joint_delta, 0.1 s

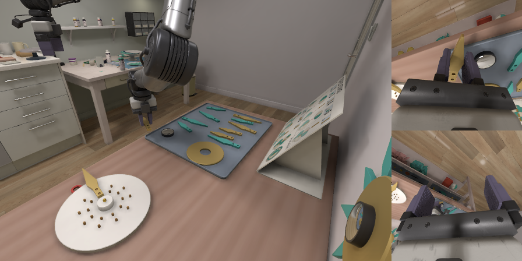R joints 72 22 -93 83 -106 78 -117, 553 -81 319, 0 0 -100, 0 -100 0, 94. L joints 17 34 -82 103 22 -72 -3, 219 128 69, 0 0 -100, -98 -18 0, 24. Torso joints 702. Base. Camera 188 863 451, -21 -83 -52, -97 23 2

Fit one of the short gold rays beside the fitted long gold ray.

L538554507483556553412476 B500500500
